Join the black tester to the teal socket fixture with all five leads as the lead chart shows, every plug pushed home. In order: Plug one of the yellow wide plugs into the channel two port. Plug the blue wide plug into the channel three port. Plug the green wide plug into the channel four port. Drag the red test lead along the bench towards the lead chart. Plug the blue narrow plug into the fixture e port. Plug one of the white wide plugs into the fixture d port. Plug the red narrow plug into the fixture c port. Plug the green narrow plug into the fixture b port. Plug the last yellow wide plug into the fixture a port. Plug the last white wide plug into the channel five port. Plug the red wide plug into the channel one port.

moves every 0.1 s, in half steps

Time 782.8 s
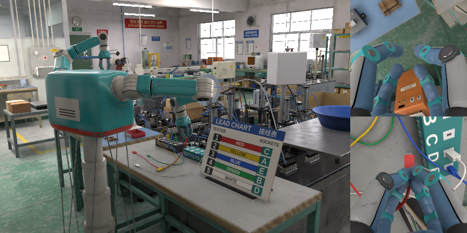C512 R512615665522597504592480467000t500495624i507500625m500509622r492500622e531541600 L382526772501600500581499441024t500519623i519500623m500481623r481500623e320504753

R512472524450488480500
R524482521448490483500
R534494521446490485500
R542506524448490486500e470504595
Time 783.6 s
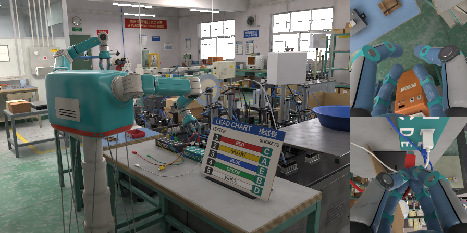C512 R529618677542575449588453503000t500495624i507500625m500509622r492500622e519545640 L382526772501600500581499441024t500519623i519500623m500481623r481500623e320505753

R530548530
R522546521501498498500
R512530511
hold
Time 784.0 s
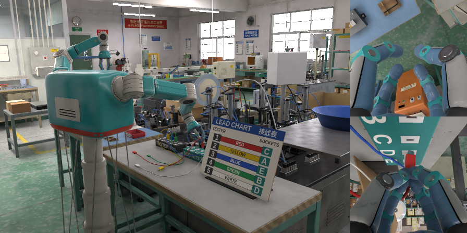C512 R534628682543575449588452504000t500495624i507500625m500509622r492500622e513552646 L382526772501600500581499441024t500519623i519500623m500481623r481500623e320505753

hold
hold
R498498499
hold
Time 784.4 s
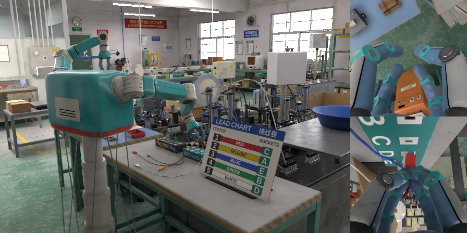C512 R534628682543575450588452504000t500495624i507500625m500509622r492500622e514552646 L382526772501600500581499441024t500519623i519500623m500481623r481500623e320505753

hold
R498498499500498500500
R497504498495488504500
R496510499492480507500
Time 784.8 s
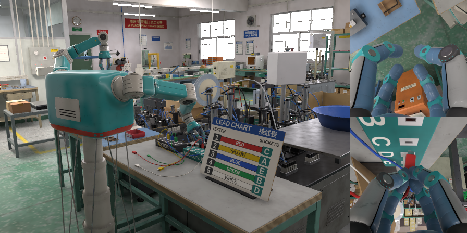C512 R534629682544574450588453508000t500495624i507500625m500509622r492500622e513552646 L382526772501600500581499441024t500519623i519500623m500481623r481500623e320505753

R496510499492480507500
R497508498494484505500
R498506499496490502500
R498504499
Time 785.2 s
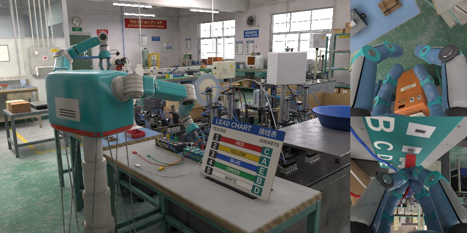C512 R534631682547574452588457521000t500495624i507500625m500509622r492500622e513553646 L382526772501600500581499441024t500519623i519500623m500481623r481500623e320505753

R498502499
R500504497
hold
Ri487500493
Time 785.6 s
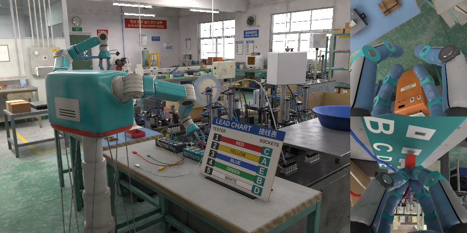C512 R534632682547574452588457521001t500495624i507500625m500509622r492500622e513554646 L382526772501600500581499441024t500519623i519500623m500481623r481500623e320505753

Rt500511494i485500492m500492496r508500496
Ri484500491m500491495r509500495
Rt500512493i483500490m500490494r511500494
Rt500513492i481500488m500488493r512500493
